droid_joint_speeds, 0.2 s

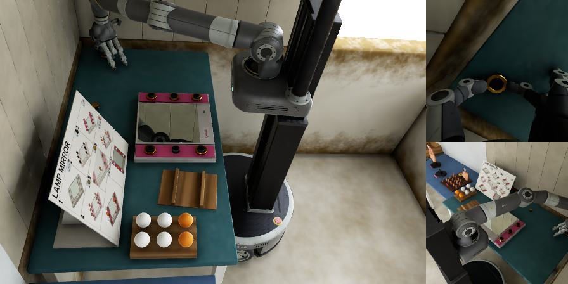R joints 6 84 -60 45 38 88 153, 732 -328 851, 0 0 -100, -71 70 0, 35, tips 0 -31 158, 30 111 168, 0 27 160, -30 111 169. Torso joints 812. Base. Camera 332 1178 1923, -8 -68 -73, -99 0 11

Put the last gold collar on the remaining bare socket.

[-0.13, -0.14, -0.03, 0.21, -0.07, 0.03, -0.09, 0.86, 0.000, 0.000, 0.000, 0.000, -0.021, 0.014, 0.000, 0.000, 0.000, 0.000, -0.005, 0.005, 0.000, 0.000, 0.000, 0.00]
